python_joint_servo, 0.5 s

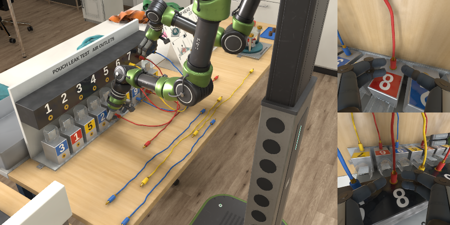R joints -16 9 102 -25 -99 -79, 570 -99 222, 28 33 -90, -12 94 31, 28, tips 0 -23 130, 12 22 131, -12 22 131. L joints -10 4 80 -25 -72 -71, 549 148 51, 29 -32 -90, 9 95 -31, 28, tips 0 23 130, 12 -22 130, -12 -22 130. Torso joints 827. Base. Camera -337 1098 971, 45 -68 -58, -85 -53 -2
right.servo_j([-0.271, 0.161, 1.788, -0.439, -1.721, -1.382])
right.gripper.move(0.028)
right.move_thumb(0.000, -0.023, 0.130)
right.move_index(0.012, 0.022, 0.131)
right.move_middle(-0.012, 0.022, 0.131)
left.servo_j([-0.173, 0.068, 1.402, -0.443, -1.261, -1.238])
left.gripper.move(0.028)
left.move_thumb(0.000, 0.023, 0.130)
left.move_index(0.012, -0.022, 0.130)
left.move_middle(-0.012, -0.022, 0.130)
torso.move(0.827)
base.move(0.000, 0.000, 0.000)

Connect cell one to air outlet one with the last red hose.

right.servo_j([-0.268, 0.073, 1.952, -0.478, -1.853, -1.331])
right.move_thumb(0.000, -0.024, 0.130)
right.move_index(0.012, 0.023, 0.131)
right.move_middle(-0.012, 0.022, 0.130)
left.servo_j([-0.168, -0.043, 1.830, -0.468, -1.652, -1.198])
left.move_thumb(0.000, 0.024, 0.130)
left.move_index(0.012, -0.023, 0.130)
